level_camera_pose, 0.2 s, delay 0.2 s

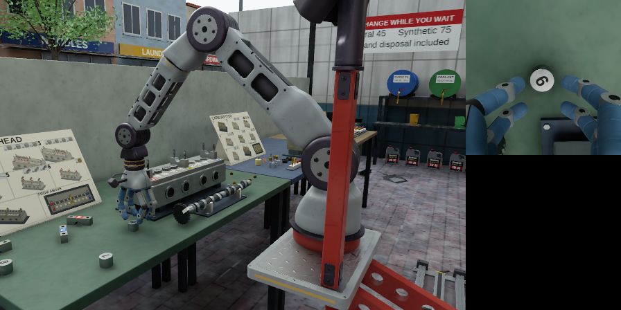R -288 401 1004, 1 100 0, -84 1 54, 43, tips 18 -29 146, 18 30 147, -18 30 146, -18 -29 146. Base. Camera 441, 0 20 98, 100 -2 0
R428600501501600500416501554043t500500500i500500500m500500500r500500500 B500500500

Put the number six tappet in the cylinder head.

R428604501501600500416501554013t500508499i500489498m500491499r500509499
